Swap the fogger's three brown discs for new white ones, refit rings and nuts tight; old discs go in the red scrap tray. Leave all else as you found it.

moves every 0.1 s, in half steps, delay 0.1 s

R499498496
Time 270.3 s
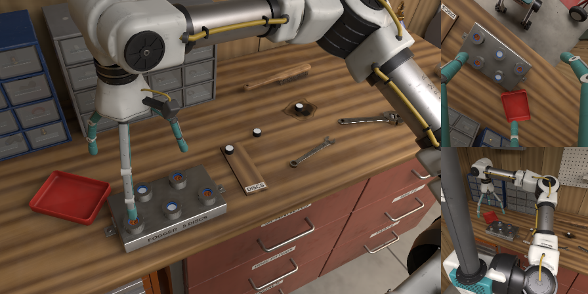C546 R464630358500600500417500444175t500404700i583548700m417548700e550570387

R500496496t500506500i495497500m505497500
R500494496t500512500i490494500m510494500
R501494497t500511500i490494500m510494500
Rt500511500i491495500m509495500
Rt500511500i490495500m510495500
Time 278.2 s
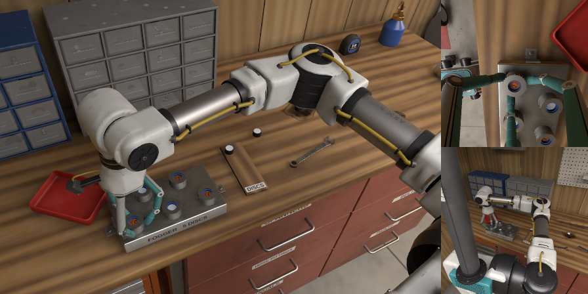C546 R458671355500600500498500600035t500476698i516518699m477505699e542601392

R499496496501426502500i487473492m529501492
R499496496500406500500
R497496497500382500500
R495498493500366500500i480479491m521494493e495510498
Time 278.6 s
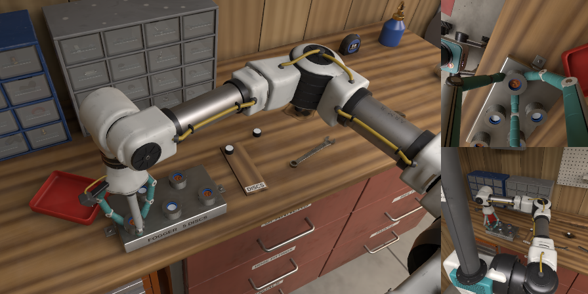C546 R458671356500600500451500587035t500476699i523512700m483512699e542602392

R495498491500360500500i478481491m518493494e497510499
R496498491500360500500e497508499
R496498491500360500500e497508499
R498498490500358500500m519492494
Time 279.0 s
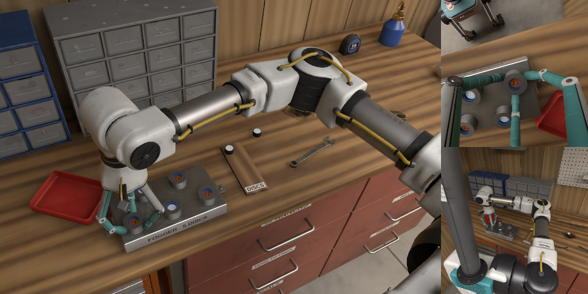C546 R458671356500600500403500523035t500476698i523512700m483512699e542604392

R498498490500358500500
R501498491502358499500
R501498491501358497500e497508497
R503498492501358497500e497504497
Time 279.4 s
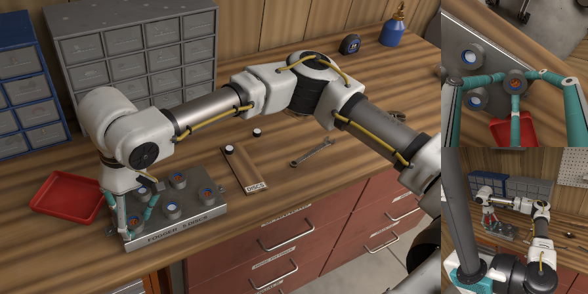C546 R457671356499600500419499442035t500476698i523512700m483512699e542605392

R503498492499360498500
R504498494500360500500m518491493
R505498496500360500500
R506498498502358499500e501504502
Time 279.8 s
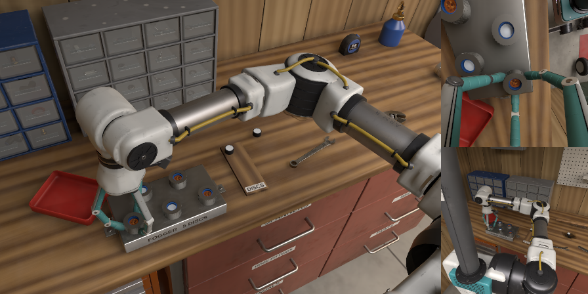C546 R457671355500600500490500401035t500476699i523512700m483512699e541606392

R506498498502358499500
R504498500502360499500
R504498500500360500500
R503498503500360500500e500502500
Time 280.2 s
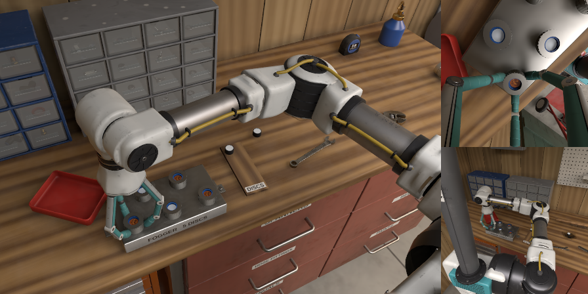C546 R457671355500600500568500427035t500476698i523513700m483511699e541607392

R503498503500360500500i478479490m517492494
R501498504503360501500
R501498504503368501500
R500498504501406502500
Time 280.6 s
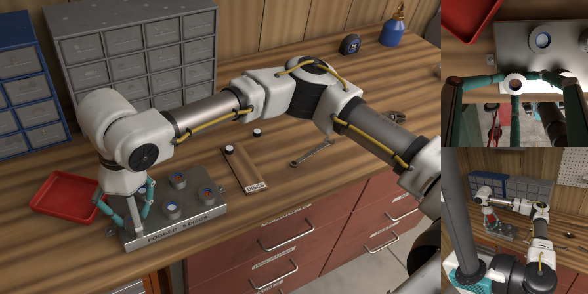C546 R458671355500600500600500503035t500476698i523513700m482512699e541608392

R499498503500452500500
R497498503500484500500
hold
Rt501517495m517493494
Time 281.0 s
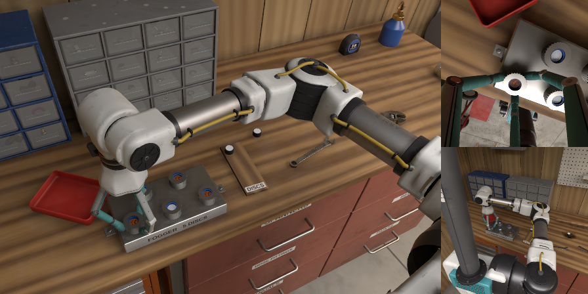C546 R458671355500600500594500534035t500476699i522513699m482511699e541609392

Rt501513497i484485494m513495496
R496498501500504500500t500504499i495494498m504498499
R496498501500514500500t500499500i501500500m499500500
R498498501500554500500t500499500e500492500
R497498499503596501500t500498500i502500500m500500499
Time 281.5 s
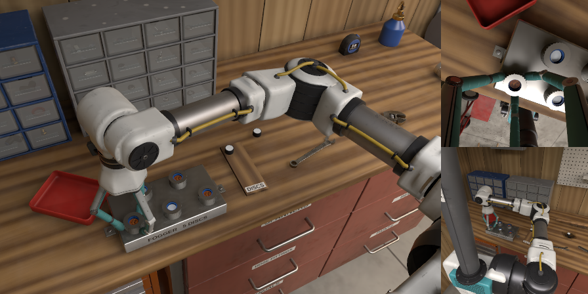C546 R458671355500600499596500529038t500474699i523514699m479513699e541609392

R499498498502626499500t500498500i502501500m500500499
R499498496500636500500t500498500
R499500498500638500500t500500499m500499500e500496500
R501500497500638500500t500501500
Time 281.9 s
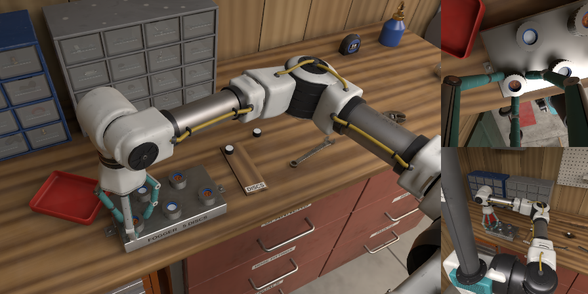C546 R457671355500600500591500458042t500472699i525514700m478514699e541608392

R501498497500638500500m500498500
R500498496500638500500
R499498498500640500500m501499500e500494500
R499498498500640500500m501500500
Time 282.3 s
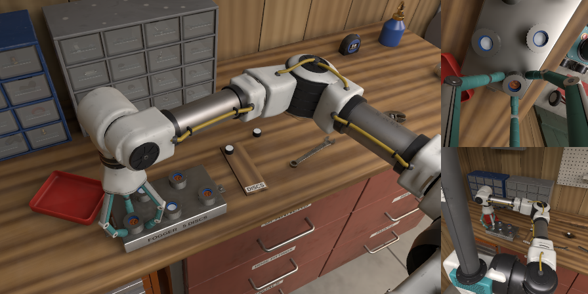C546 R458671355500600500530500405042t500473699i525514700m478513699e542607392

R499498498500640500500
R499498498500638500500
R501498497500638500500e499490498
R499498496500638500500
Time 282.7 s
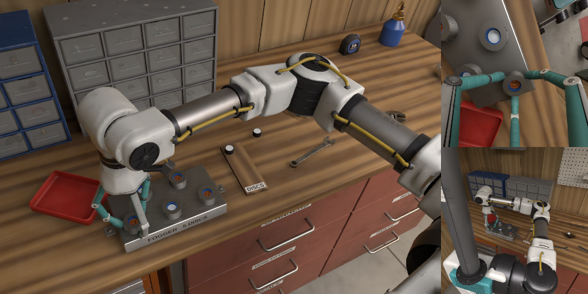C546 R457671355500600500449500414042t500473699i525514700m478513699e542606392

R500498496500640500500
R500500496500640500500t500499500m499501500
R499500498500638500500e500494500
R499498498500638500500
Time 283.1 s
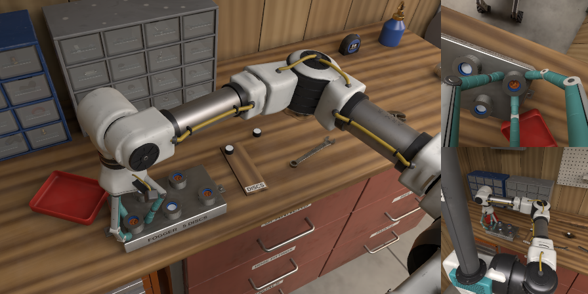C546 R458671355500600500402500481042t500473699i525514700m478514699e542605392

R499496498500638500500m498501500
R499496498500640500500t500499500e502490499
R501498497500640500500t500499501
R500498496500632500500t500501501i497499500m501498501
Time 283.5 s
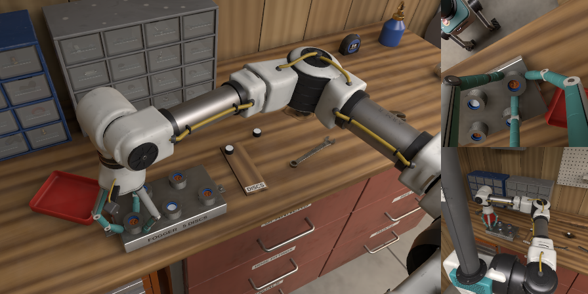C546 R457671355500600500420500560044t500472699i525514700m476515699e542603392

R500500496500598500500t500504500i496498500m503497500
R499500498500560500500t500505500i496497500m504497500
R499498498500528500500t500505500i496497500m505497500
R499498498500512500500t500503499i495498499m504498499
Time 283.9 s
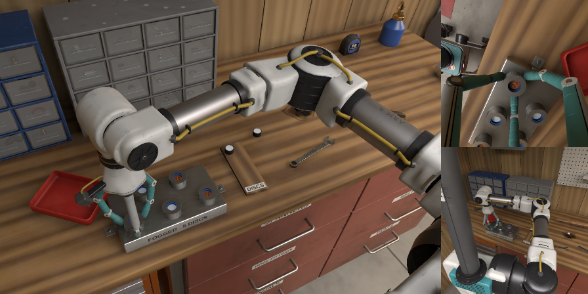C546 R458671355500600500464500593039t500475700i522512700m478513700e542602392

Rt500510497i486494496m512492496
R499500498500492500500t500516494i478489492m520487492
R499498498501450502500t500518494i477488491m522486491e501502502
R499498498501406502500m522487492
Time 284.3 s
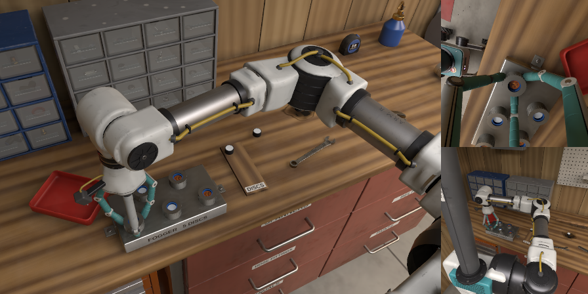C546 R458671355500600500463500593035t500476699i520512699m479512699e542602392

R501496497500374500500i479486492
R501496497500362500500m523489492e497506499
R499496498502358499500
R499496498502358499500
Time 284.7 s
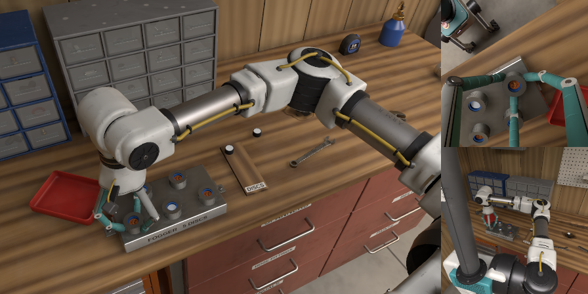C546 R458671355500600500411500545035t500476699i520512699m479511699e542604392

R499498498500358500500
R499498498500358500500e498510501
R499496498500358500500
R499496498502358499500
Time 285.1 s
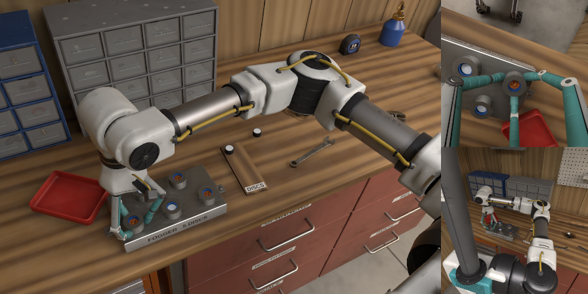C546 R458671355500600500408500462035t500476699i520512699m479512699e542605392

R499498498502358499500e497504497
R499498498500358500500
R499496498500358500500
R499498498500358500500i479485492
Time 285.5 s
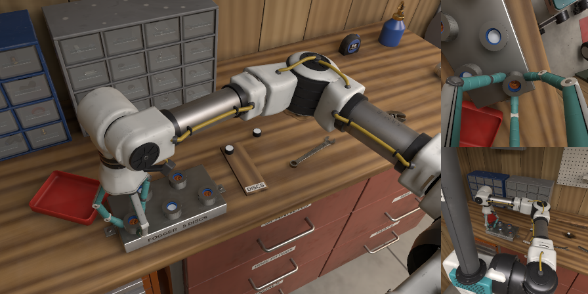C546 R458671355500600500468500405035t500476698i520512699m479512699e542606392

R499496496502358499500e497504499
R499496496502358499500
R499496496502358499500
R499496496500358500500e500504500
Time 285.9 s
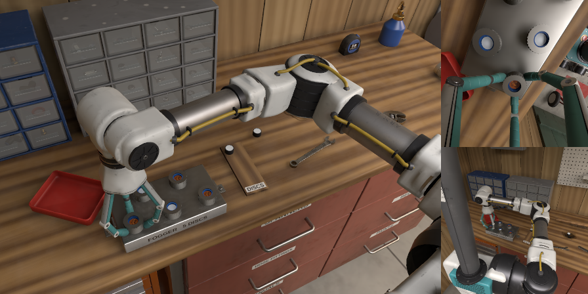C546 R458671355500600500551500414035t500477698i521512699m480512699e541607392

R499498498500358500500
R499498498500358500500
R499498498500358500500e499502498
R501498497500366500500
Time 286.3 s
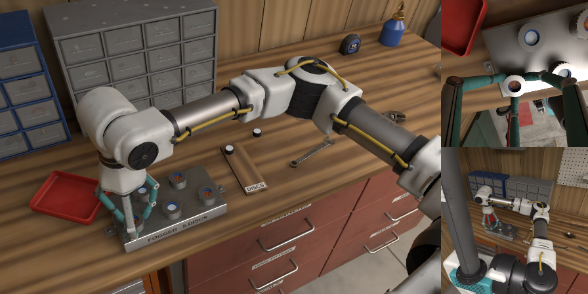C546 R458671355500600500598500482035t500477698i521512699m479512699e541608392

R501498497501404502500
hold
R499498498500484500500
hold
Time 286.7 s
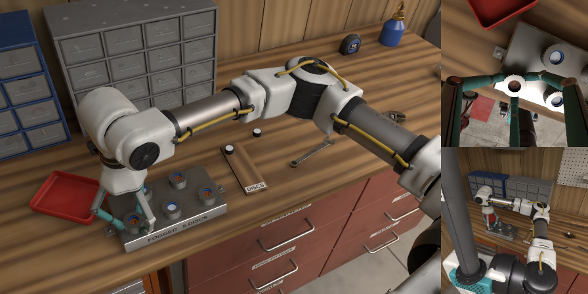C546 R458671355500600500594500534035t500476698i520512699m479512699e542608392

hold
R499498498500502500500t500512497i484488494m517491494
R499498498500512500500t500504499i494496498m506497498
R499498496500552500500t500499500i501500500m499500500
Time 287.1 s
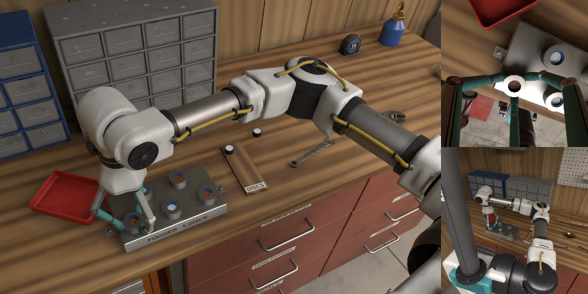C546 R458671355500600500594500533035t500476699i521512699m479512699e541608392

R499498496500594500500t500499500i501501500m499500500
R501498497500626500500t500499500i501501500m499500500e501494502
R501498497500636500500t500498500i501501500m498500500
R501498497502638499500i501501500
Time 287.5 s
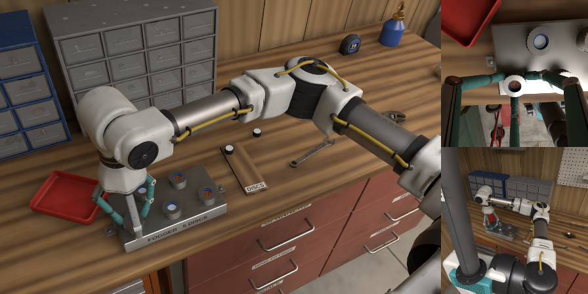C546 R458671355500600500598500479040t500474699i523513699m477513699e541608392

R499498496502638499500
R499498496500640500500i502501500m499501500e499494498
R499498496500640500500t500499501m499501500
R501498497500640500500t500498501
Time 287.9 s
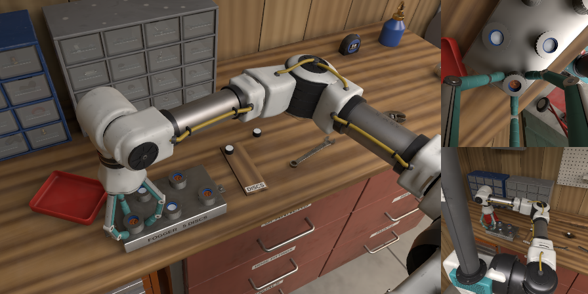C546 R457671355500600500549500413044t500473699i525514700m475514699e541607392

R501498497500640500500
R499498498500640500500e500494500
R499498498500638500500
R499498496500638500500
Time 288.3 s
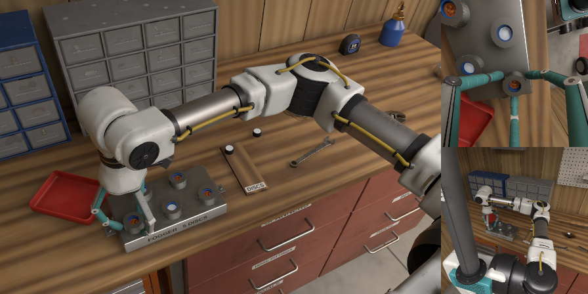C546 R458671355500600500468500405046t500471700i525515700m475514699e542606392

R499498496500638500500
R499498498500640500500e500492500
R501498497500640500500
R501498497500640500500
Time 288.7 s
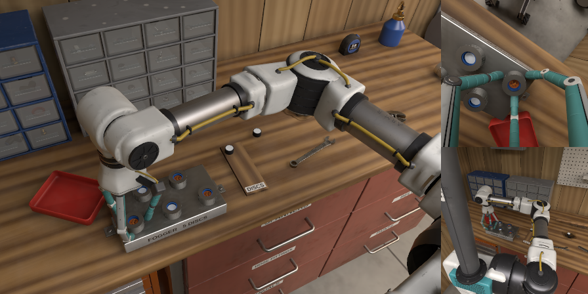C546 R457670355500600500408500461046t500471700i525515700m475514699e542605392

R501500497500640500500e500492500
R499498498500640500500
R499498498500638500500
R499498496500638500500e499490498
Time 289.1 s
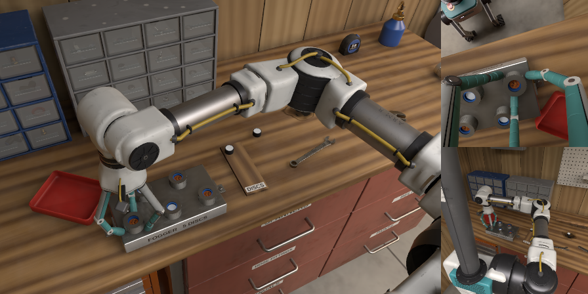C546 R458671355500600500409500543046t500471700i525515700m475514699e542603392

R499498496500632500500t500503500i497499500m502499500
R499498496500600500500t500505500i496497500m504498500
R501498497500560500500t500505500i496497500m504498500
R501498497500528500500t500505500i496497500m504498500
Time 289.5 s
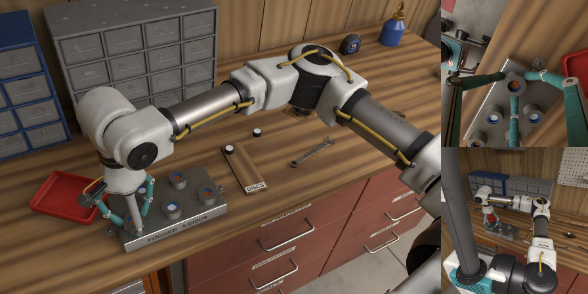C546 R457670355500600500459500591039t500474700i522513700m477514700e542602392

R499498498500512500500t500502500i498500500m501499500
Rt500508497i489495496m509494497
R499500498500492500500t500514495i480490493m517489494
R499498498500450500500t500519494i476488491m523486491
